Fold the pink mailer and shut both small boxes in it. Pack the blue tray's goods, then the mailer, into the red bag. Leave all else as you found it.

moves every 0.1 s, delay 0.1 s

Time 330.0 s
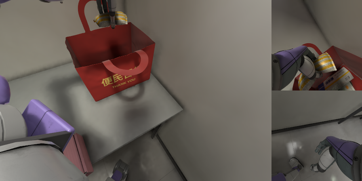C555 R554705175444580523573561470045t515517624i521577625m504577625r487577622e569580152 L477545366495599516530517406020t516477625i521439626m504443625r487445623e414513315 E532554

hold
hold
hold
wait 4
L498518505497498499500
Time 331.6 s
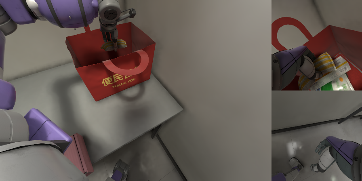C555 R554705175444580523573561470045t515517624i521577625m504577625r487577622e569580152 L473579373502600495541494409020t516477625i521439626m504443625r487445623e415521317 E532554

L495534509496498498500
L495529509498499499500
L495527508499500499500
L495525508499500499500
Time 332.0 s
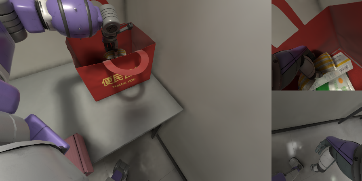C555 R554705175444580523573561470045t515517624i521577625m504577625r487577622e569580152 L471594377505599489543488411020t516477625i521439626m504443625r487445623e417525319 E532554

L496523508499499499500
L498514505
L499505501
hold
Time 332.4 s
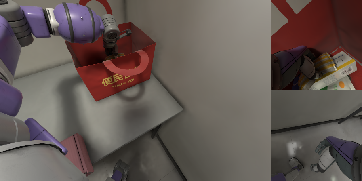C555 R554705175444580523573561470045t515517624i521577625m504577625r487577622e569580152 L470601380506599487544486411020t516477625i521439626m504443625r487445623e419528320 E532554

hold
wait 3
L500501499t499495499i500502499m500499500r501501500
L501500498t499504500i501490501m500487502r500488502
L501500497501500501500t499517500i501475501m500474502r500470501
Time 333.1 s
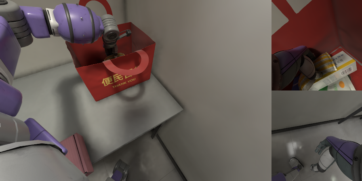C555 R554705175444580523573561470045t515517624i521577625m504577625r487577622e569580152 L470601380507599487544486411021t516478625i521439626m504442626r487444623e419528320 E532554

L501500497t499521499i500474499m500472499r501467498
L501500497t500517498i500477497m500480497r502476496
L502499498t500511498m500482496r501484496
L502499498501500500500t500503500i500495500m500492499r500495499
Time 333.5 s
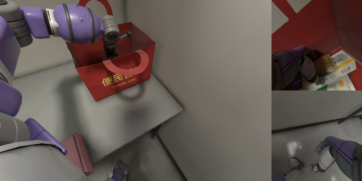C555 R554705175444580523573561470045t515517624i521577625m504577625r487577622e569580152 L470601378506599488544487411073t515499625i521409626m504412626r488409622e418528320 E532554

L502499498t500499500i500501500m500498500r499500500
L501500498
L501499498500500501500m500502501
L501499497501500501500
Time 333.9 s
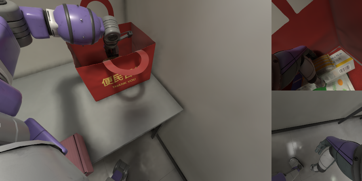C555 R554705175444580523573561470045t515517624i521577625m504577625r487577622e569580152 L471601378506599489544488411080t515501624i521405625m504404625r487404621e418528320 E532554

hold
L501500498
L501498497
L502489495501501501500e498493499
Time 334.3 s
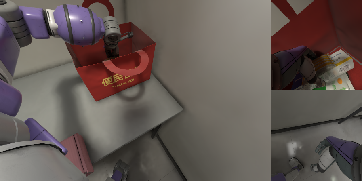C555 R554705175444580523573561470045t515517624i521577625m504577625r487577622e569580152 L471601377505599490544489411080t515501624i521406625m504405626r487405621e418528320 E532554

L504479494
L504474493501501501500
L504475493502501501500
L504472493503501501500
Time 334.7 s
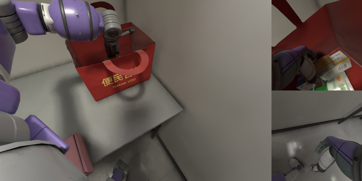C555 R554705175444580523573561470045t515517624i521577625m504577625r487577622e569580152 L472593374504600492543491410080t515501624i521406625m504405626r487405621e417526319 E532554

L504468493504502502500
L504463493505504502500
L504460492506504503500e496488498
L505457492507504504500e496486496
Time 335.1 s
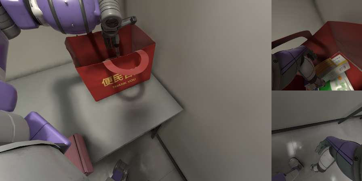C555 R554705175444580523573561470045t515517624i521577625m504577625r487577622e569580152 L474579371501600498540498408080t515501624i521406625m504405626r487405621e415522317 E532554

L505458492507505504500e497488497
L504459492507505503500e498489497
L504458492508505503500
L504458492508505503500
